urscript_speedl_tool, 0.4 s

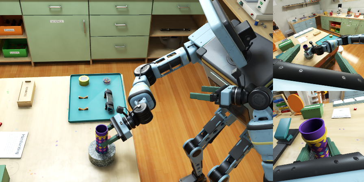R -86 976 819, -83 40 -40, -44 -1 90, 48. L 274 682 813, -83 32 45, 55 35 76, 110. Camera 1091, 4 65 76, 100 -6 0

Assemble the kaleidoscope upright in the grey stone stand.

speedl(in_tool([-0.002, -0.001, -0.001, 0.00, 0.00, 0.00]), a=5) # right
rq_move(64) # right
speedl(in_tool([0.000, 0.000, 0.000, 0.00, 0.00, 0.00]), a=5) # left
rq_move(0) # left
